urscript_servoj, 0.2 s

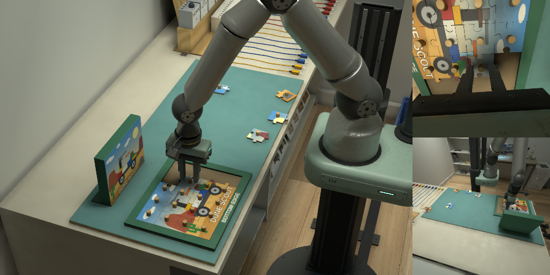R joints 60 31 -4 120 4 28 -68, 233 -389 47, 0 0 -100, 1 -100 0, 27. Torso joints 515. Camera 1342 67 1115, -74 -27 -62, -34 94 -1
servoj([1.0466, 0.5496, -0.0734, 2.1019, 0.0739, 0.4920, -1.1877])
rq_move(191)
set_torso([0.515])

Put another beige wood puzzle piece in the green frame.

servoj([1.0592, 0.5096, -0.0853, 2.1105, 0.0764, 0.5240, -1.1827])
